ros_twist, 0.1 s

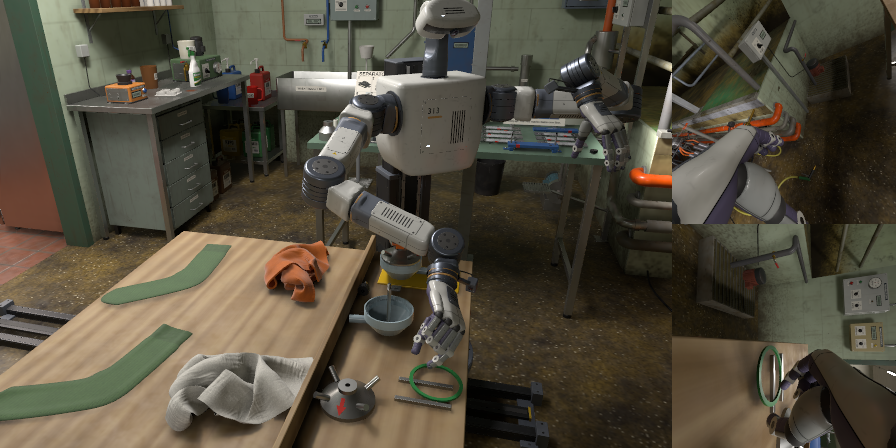R 696 -371 36, 11 -67 -73, 99 8 9, 20, tips 15 22 124, 16 72 125, 6 43 75, -10 40 66, -21 40 60. L 467 210 285, 0 0 -100, -100 0 0, 96, tips 15 12 123, 21 -106 124, 4 -106 125, -13 -107 122, -28 -104 102. Base. Camera 1374 -791 662, -86 31 -41, 35 94 -2

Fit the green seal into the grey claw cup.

right_twist: {linear: {x: 0.000, y: 0.002, z: -0.063}, angular: {x: 0.00, y: 0.00, z: 0.00}}
right_gripper: {position: 0.015}
right_thumb: {thumb_x: -0.005, thumb_y: 0.011, thumb_z: 0.000}
right_index: {index_x: -0.004, index_y: -0.019, index_z: 0.000}
right_middle: {middle_x: 0.000, middle_y: 0.000, middle_z: 0.000}
right_ring: {ring_x: 0.000, ring_y: 0.000, ring_z: 0.000}
right_little: {little_x: 0.000, little_y: 0.000, little_z: 0.000}
left_twist: {linear: {x: 0.000, y: 0.000, z: 0.000}, angular: {x: 0.00, y: 0.00, z: 0.00}}
left_gripper: {position: 0.096}
left_thumb: {thumb_x: 0.000, thumb_y: 0.000, thumb_z: 0.000}
left_index: {index_x: 0.000, index_y: 0.000, index_z: 0.000}
left_middle: {middle_x: 0.000, middle_y: 0.000, middle_z: 0.000}
left_ring: {ring_x: 0.000, ring_y: 0.000, ring_z: 0.000}
left_little: {little_x: 0.000, little_y: 0.000, little_z: 0.000}
cmd_vel: {linear: {x: 0.000, y: 0.000}, angular: {z: 0.00}}
